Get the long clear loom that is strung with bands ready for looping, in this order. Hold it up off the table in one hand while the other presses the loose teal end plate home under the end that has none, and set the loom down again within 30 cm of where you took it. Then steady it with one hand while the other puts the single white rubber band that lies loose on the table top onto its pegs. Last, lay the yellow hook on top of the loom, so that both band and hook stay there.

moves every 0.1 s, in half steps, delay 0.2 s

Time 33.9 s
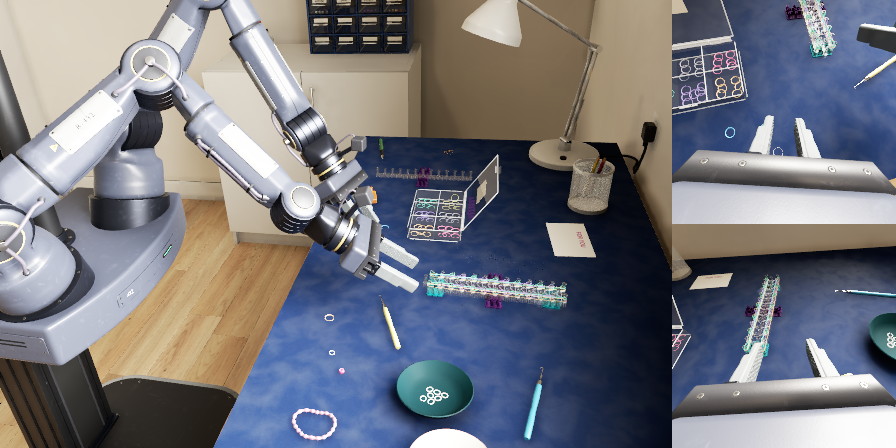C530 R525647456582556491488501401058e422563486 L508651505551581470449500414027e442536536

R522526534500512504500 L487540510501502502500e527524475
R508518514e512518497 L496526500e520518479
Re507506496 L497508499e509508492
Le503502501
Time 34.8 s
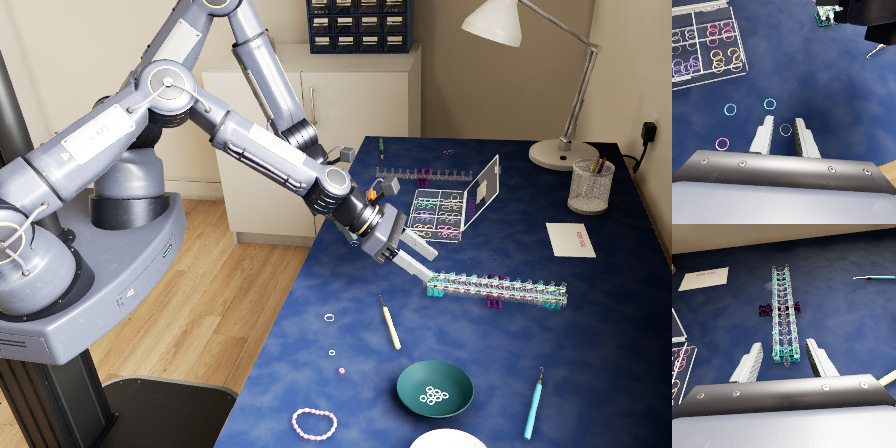C530 R534653470577560479474500403058e425572489 L502660511548582469445500416027e445538536

hold
R498498497 L498498497
hold
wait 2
L496504498
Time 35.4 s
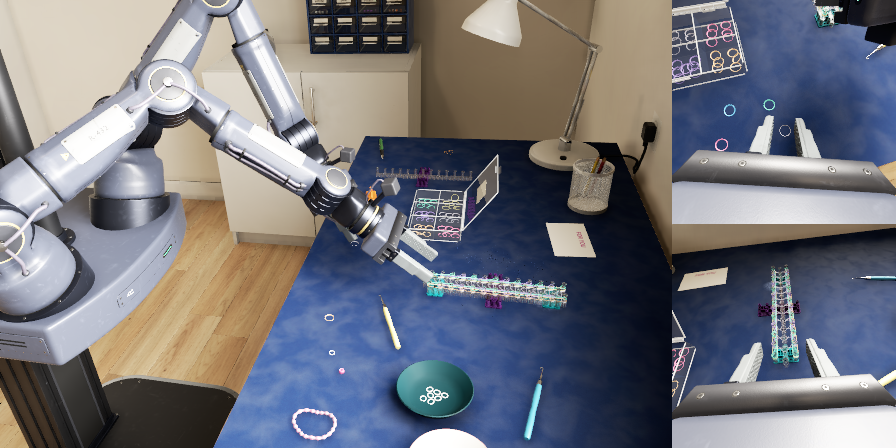C530 R534652469577560479474500403058e425572489 L502659511548582469445500416027e445538536

L495508496
L494510494
L495508496
L496508498
L497508499
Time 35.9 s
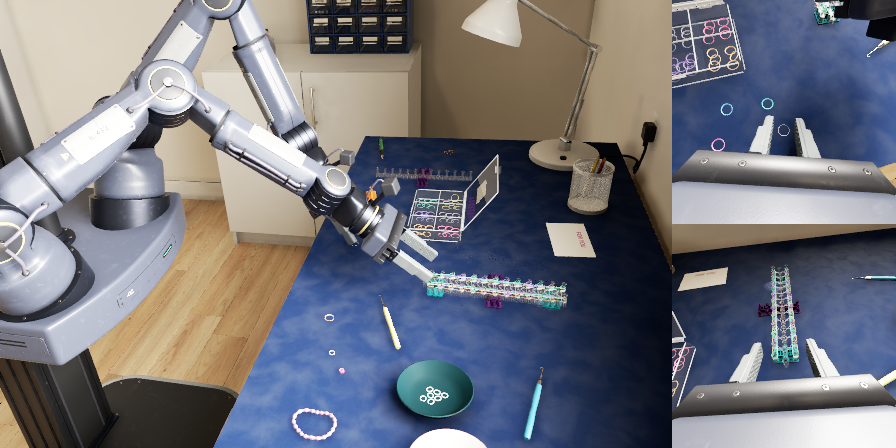C530 R534653469577561479474500403058e425572489 L501661510548582469445500416027e446539534

L499506498
L499506498
L497506499
L497498499
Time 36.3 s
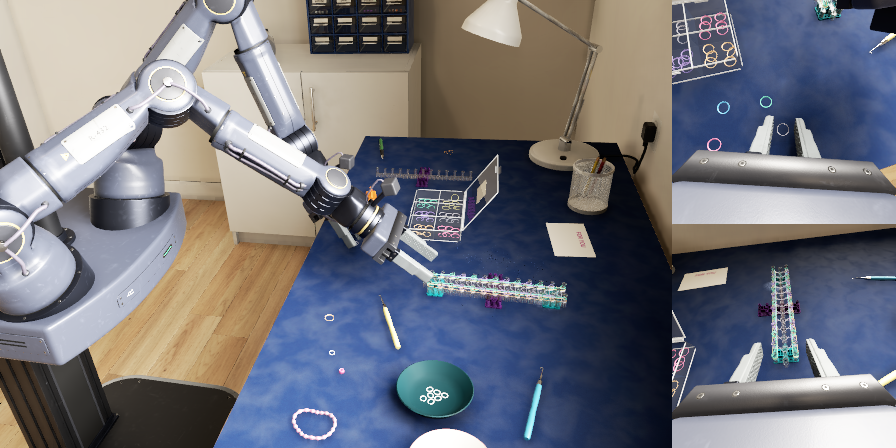C530 R534653469577561479474500403058e425572489 L501663510548582469445500416027e447541532

hold
hold
hold
hold
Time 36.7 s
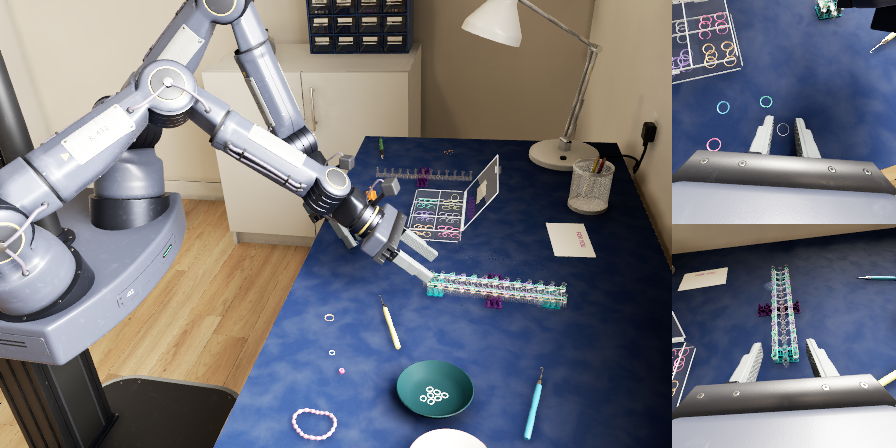C530 R534653469577561479474500403058e425572489 L501663510548582469445500416027e447541532

L499498498
L499498498500500500485
hold
hold
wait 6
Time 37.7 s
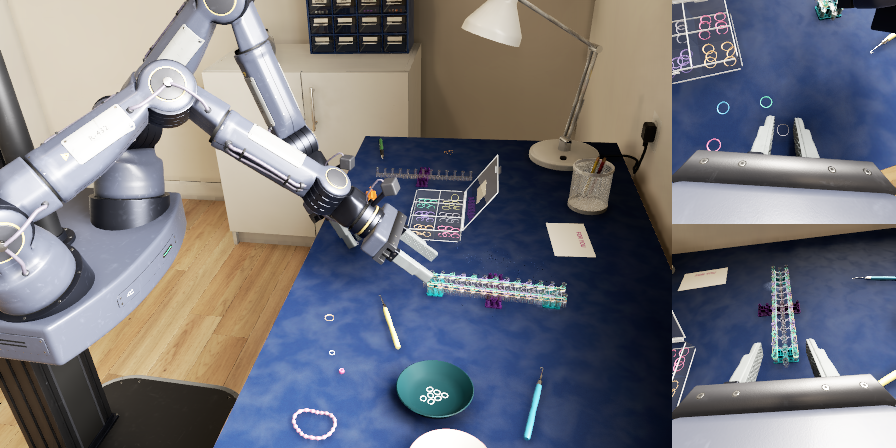C530 R534652469577560479474500403058e425572489 L501663510548582469445500416025e448541532

L497488499
L497474499
L497466499
L497466499
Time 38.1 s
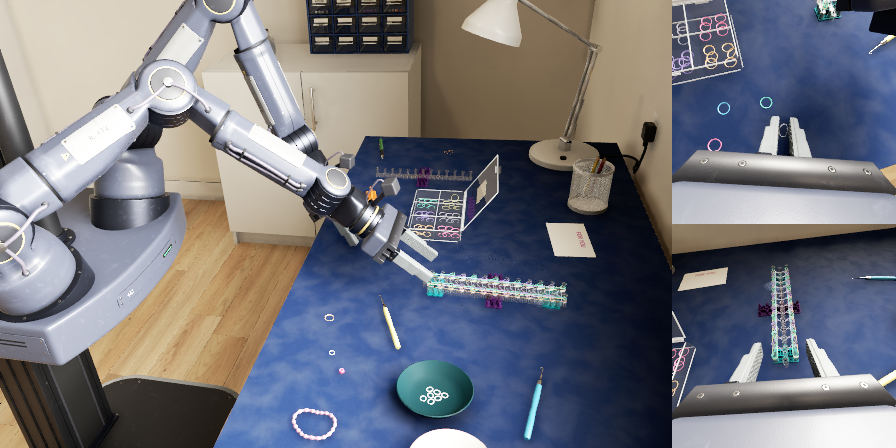C530 R534653469577561479474500403058e425572489 L501662510548582469445500416012e447540533

L499474498
L499484498
L499492498
hold
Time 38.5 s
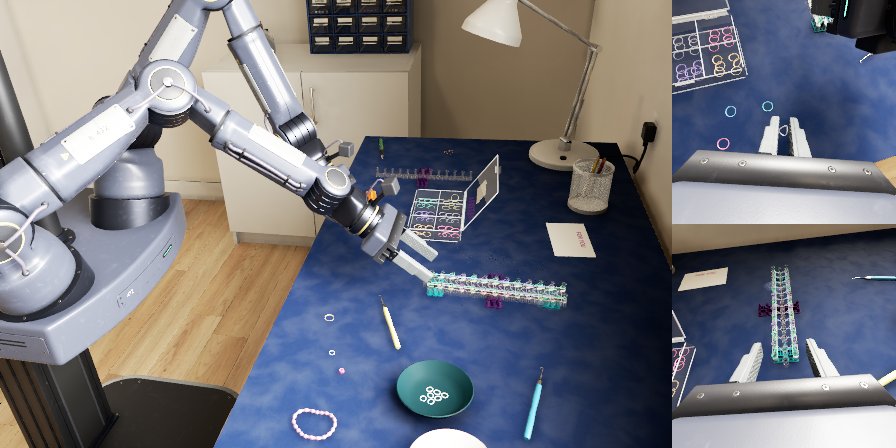C530 R534652469577560479474500403058e425572489 L501656510548582469445500416012e443536538

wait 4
L496500498
hold
hold
L497498499
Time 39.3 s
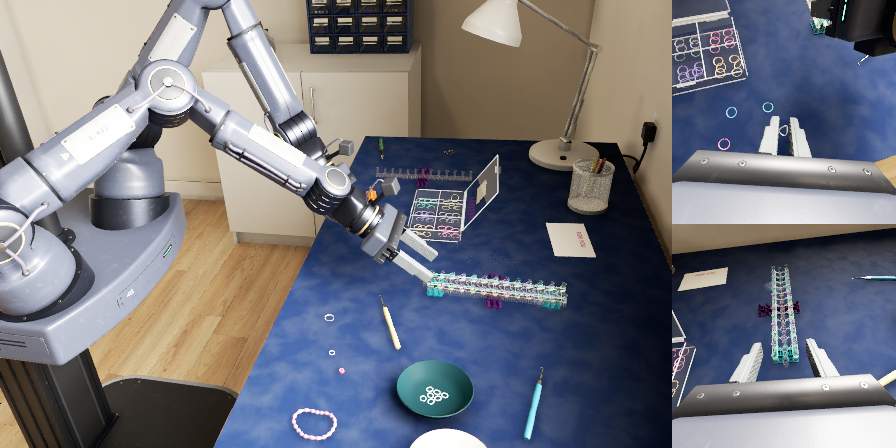C530 R534652469577560479474500403058e425572489 L501655510548582469445500416012e442536538

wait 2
R499504498 L506488494500502500500
R499514498500498500500 L516476491500506500500
R498520497 L524468489499508498500
R498520497 L525472488499508498500
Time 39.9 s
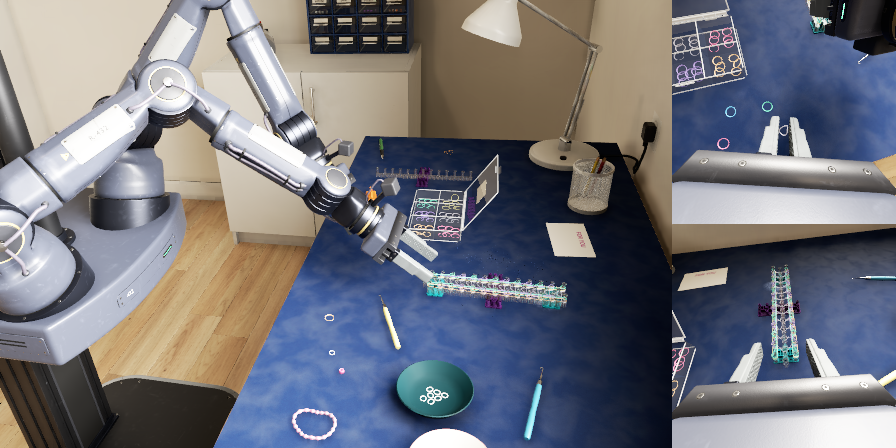C530 R534653469577560479474500403058e425572489 L502655510548582468445500417012e442536539

R499514498 L530480487499508498500
R497510499 L535486489499508498500
R497508499 L534490487499510498500
R499508498 L531492482499510498500
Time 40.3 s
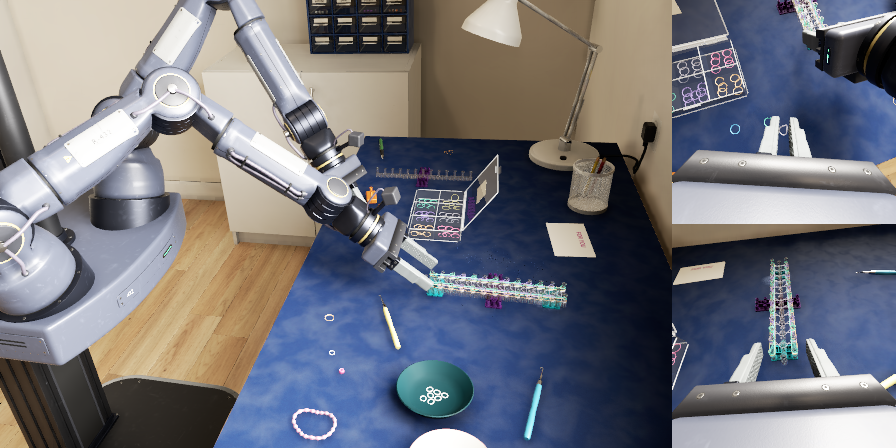C530 R534657469577561480475499403058e426575489 L507650508546582466440500420012e442540558

R499508498 L531492482497510499500
R497508499 L537492481497512499500
R497512499e506512499 L564490475498520497500
R497514499502500499460e505510497 L590486464497526495500
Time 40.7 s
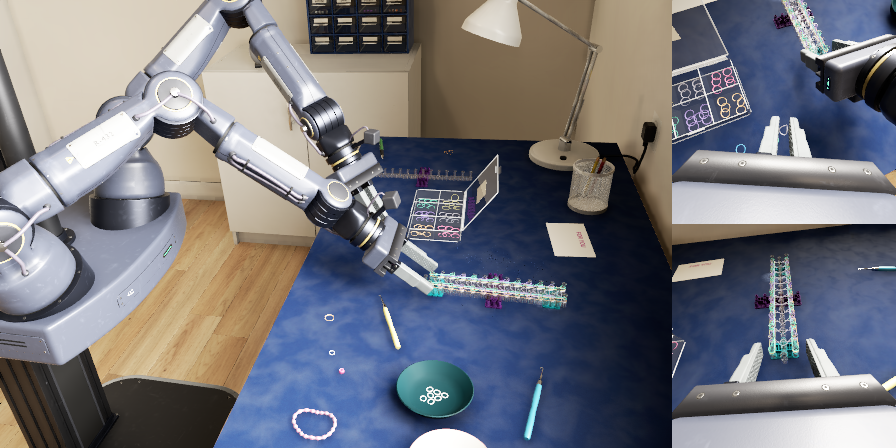C530 R534659469577561480475500403058e426577490 L514649505544581462435500424012e446550570

R498510497502500499460 L602486457495528496500
R498502497500500500460 L604486449495528496500
L598488439497526495500
R497496499500500500460 L591494429497522495500
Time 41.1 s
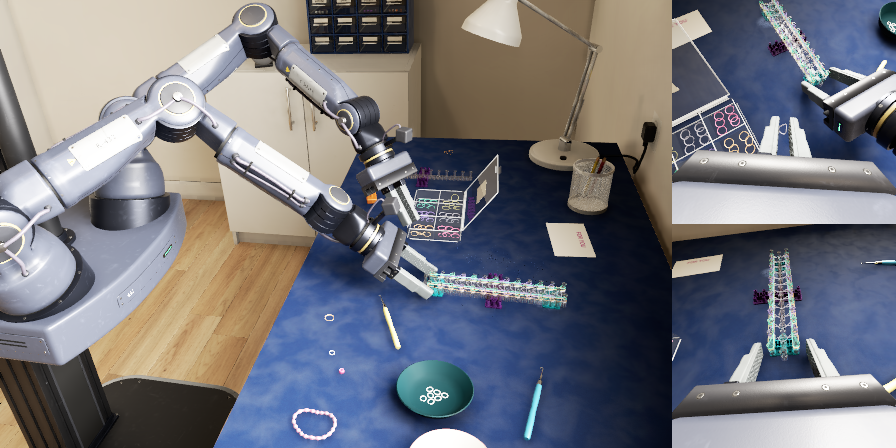C530 R534662469577560480475500403058e427579490 L531647499539580454424500435012e455570576

R497498499500500500460 L578498416497516495500
L564504407497508495500
L548506399497500495500
L534510402497496495500
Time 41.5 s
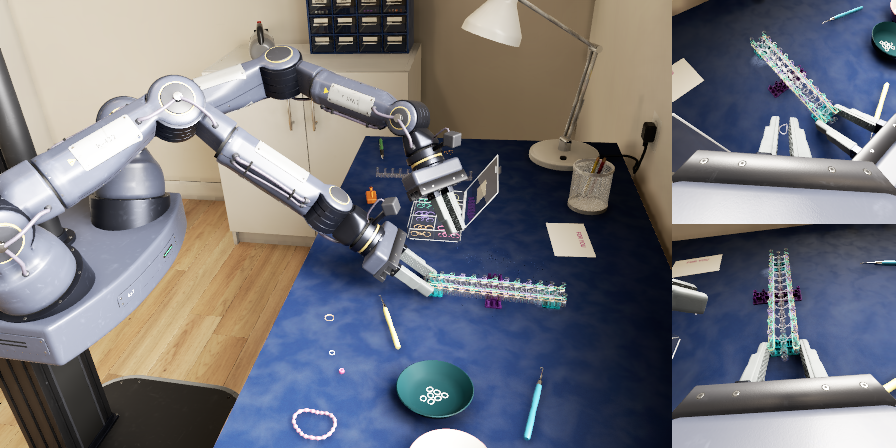C530 R534661469577560480475500403041e427579490 L550646485532577446415499448012e467588561

L523512415497494495500
L515514438
L510522464498496497500
L504528479
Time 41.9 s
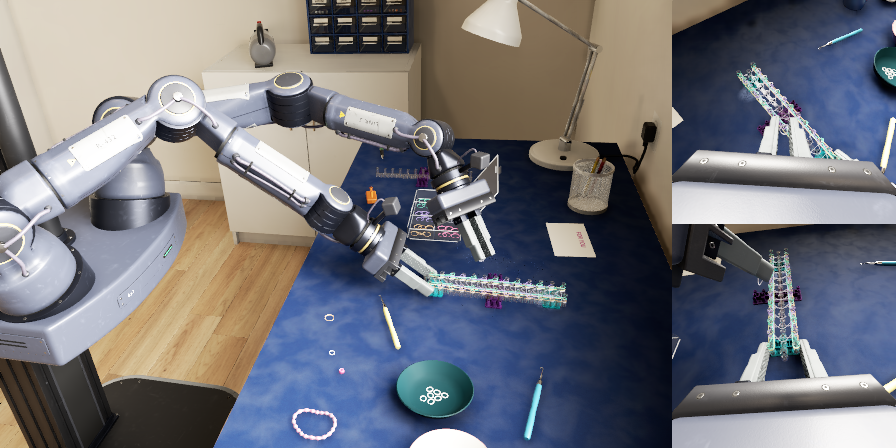C530 R534661469577560480475500403040e427579490 L557648468534575444415499448012e471595541

L500520493
hold
hold
hold
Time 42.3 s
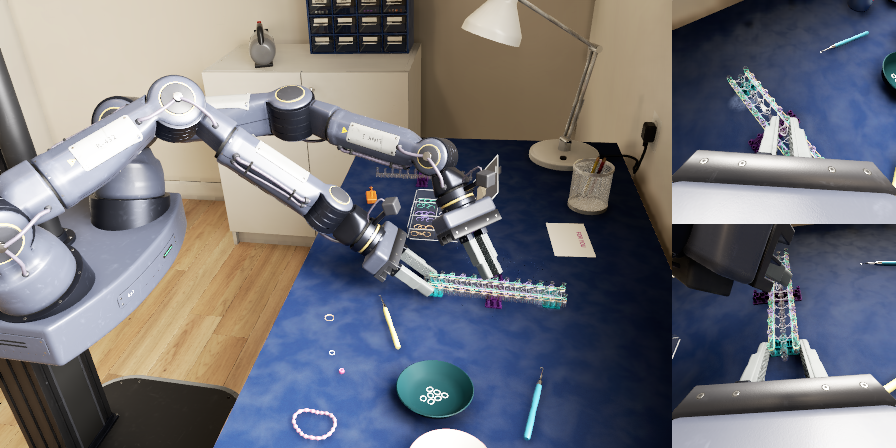C530 R534661469577561480475500403040e427579490 L559654461536574444416500446012e472599535

hold
hold
L497496499
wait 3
L496502498
L498506497
L498508497
L496506498500500500509
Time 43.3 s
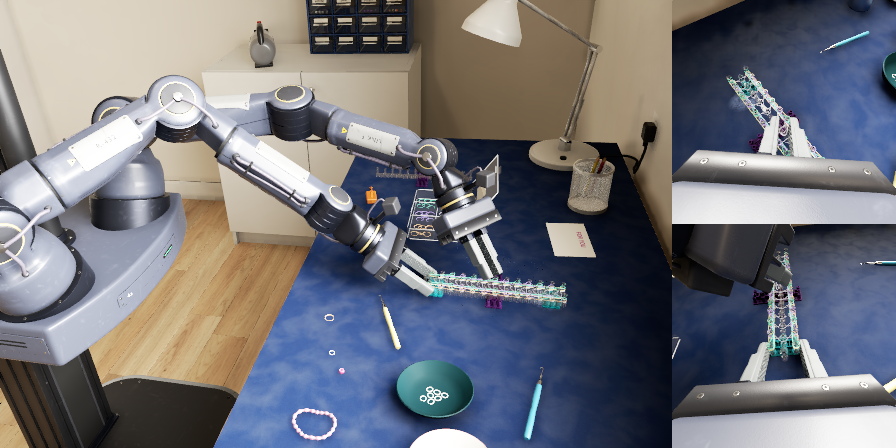C530 R534661469577561480475500403040e427579490 L559653461536574444416500446012e472599535

L497504499
hold
hold
hold
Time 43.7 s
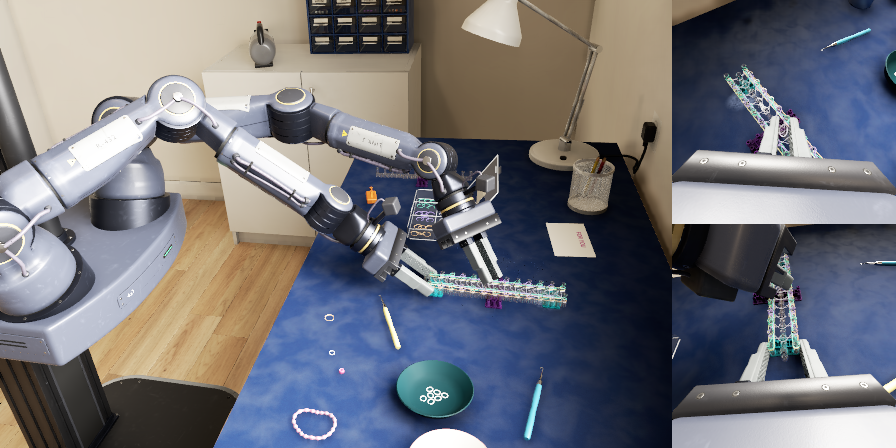C530 R534661469577561480475500403040e427579490 L559655461536574444416500446012e472601535

hold
hold
hold
hold
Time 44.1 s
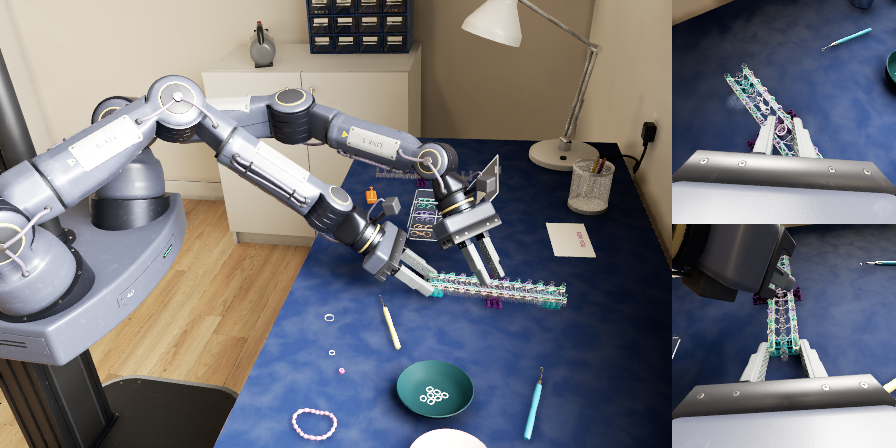C530 R534661469577561480475500403040e427579490 L559656461536574444416500446021e472601534

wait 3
R497498499500500500515 L497496499
L497492499
L497486499
L496484498
L496482498
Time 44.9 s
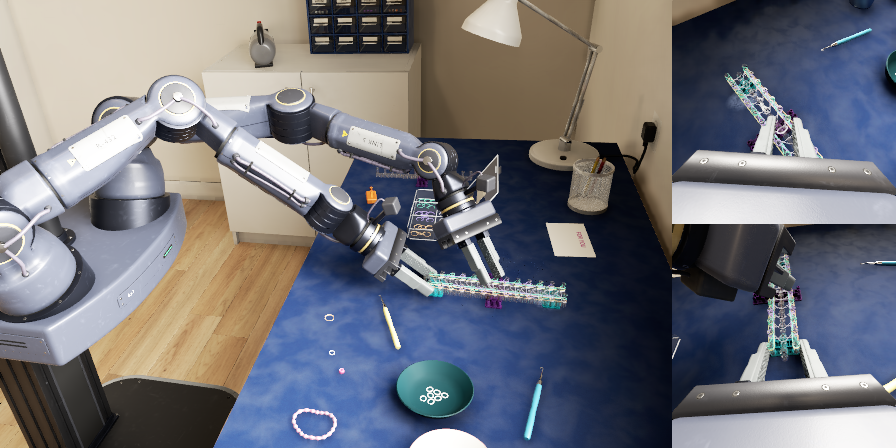C530 R534661469577561480475500403040e427579490 L560655461536574444416500446021e472600535

L497484499
L497482499
L497482499
R495494499 L496482498500500500512
